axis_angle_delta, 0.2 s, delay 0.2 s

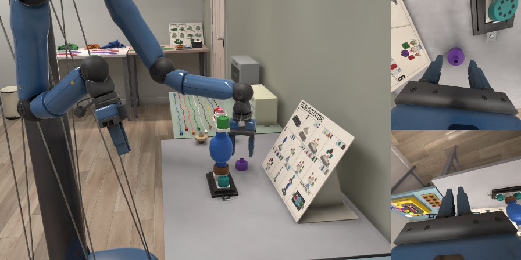R 356 -288 232, 33 -9 -94, -23 96 -17, 12. L 587 158 68, 0 0 -100, -100 -1 0, 57. Base. Camera 858 -1161 623, -30 89 -33, 95 31 -3

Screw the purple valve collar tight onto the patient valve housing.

right position: 0.0 -0.1 0.0
left position: -0.1 0.3 -0.4; rotation: 0.98 0.21 0.08 0.1
base: 0.0 0.0 0.0
